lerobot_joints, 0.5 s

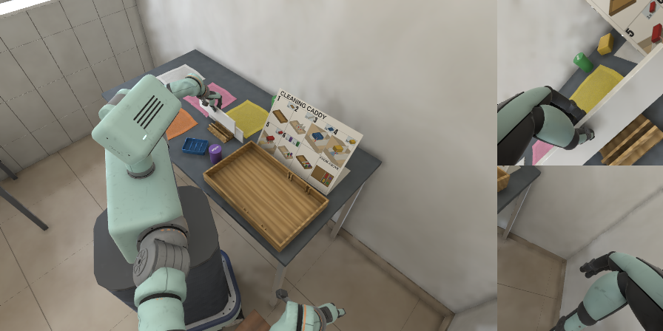R joints -41 94 33 126 81 -53 53, 364 -425 1003, 0 0 -100, 100 0 0, 81, tips 13 -10 103, 18 89 104, 3 90 105. L joints -24 61 32 122 75 -86 58, 328 524 967, 0 0 -100, -91 -42 0, 2, tips 13 -32 104, 19 -46 105, 3 -47 105. Torso joints 288. Base. Camera 133 -517 1858, 20 59 -78, 95 -32 0
{"right_j1.pos": -40.7, "right_j2.pos": 93.7, "right_j3.pos": 32.7, "right_j4.pos": 126.1, "right_j5.pos": 81.2, "right_j6.pos": -53.1, "right_j7.pos": 52.5, "right_grip.pos": 100, "right_thumb_x.pos": 12.6, "right_thumb_y.pos": -10.3, "right_thumb_z.pos": 103.3, "right_index_x.pos": 17.8, "right_index_y.pos": 89.0, "right_index_z.pos": 104.3, "right_middle_x.pos": 3.4, "right_middle_y.pos": 89.6, "right_middle_z.pos": 105.3, "left_j1.pos": -24.1, "left_j2.pos": 60.6, "left_j3.pos": 31.8, "left_j4.pos": 122.0, "left_j5.pos": 75.1, "left_j6.pos": -85.9, "left_j7.pos": 58.4, "left_grip.pos": 3, "left_thumb_x.pos": 13.0, "left_thumb_y.pos": -31.6, "left_thumb_z.pos": 104.3, "left_index_x.pos": 18.8, "left_index_y.pos": -45.8, "left_index_z.pos": 105.4, "left_middle_x.pos": 3.0, "left_middle_y.pos": -46.8, "left_middle_z.pos": 105.2, "t1.pos": 287.8, "forward.pos": 0.0, "left.pos": 0.0, "turn_left.pos": 0.0}

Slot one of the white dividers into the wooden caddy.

{"right_j1.pos": -40.7, "right_j2.pos": 93.7, "right_j3.pos": 32.7, "right_j4.pos": 126.1, "right_j5.pos": 81.2, "right_j6.pos": -53.0, "right_j7.pos": 52.5, "right_grip.pos": 100, "right_thumb_x.pos": 12.6, "right_thumb_y.pos": -10.3, "right_thumb_z.pos": 103.3, "right_index_x.pos": 17.8, "right_index_y.pos": 89.0, "right_index_z.pos": 104.3, "right_middle_x.pos": 3.4, "right_middle_y.pos": 89.6, "right_middle_z.pos": 105.3, "left_j1.pos": -23.8, "left_j2.pos": 61.1, "left_j3.pos": 31.5, "left_j4.pos": 122.4, "left_j5.pos": 75.8, "left_j6.pos": -85.6, "left_j7.pos": 57.6, "left_grip.pos": 0, "left_thumb_x.pos": 16.7, "left_thumb_y.pos": -59.5, "left_thumb_z.pos": 90.1, "left_index_x.pos": 15.9, "left_index_y.pos": -27.3, "left_index_z.pos": 96.2, "left_middle_x.pos": 3.5, "left_middle_y.pos": -37.3, "left_middle_z.pos": 100.6, "t1.pos": 287.9, "forward.pos": 0.0, "left.pos": -0.1, "turn_left.pos": 0.0}
